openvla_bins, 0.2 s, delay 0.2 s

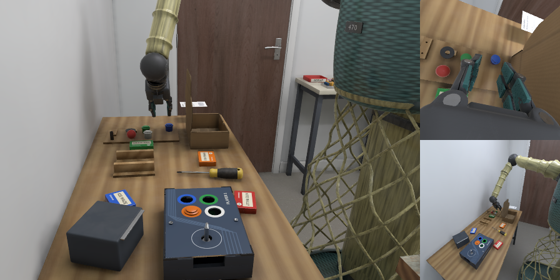R -183 -117 1244, -3 49 87, 100 -6 7, 44. Base. Camera 495, 3 -92 -38

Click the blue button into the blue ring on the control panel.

133 130 148 134 140 137 100 128 128 128
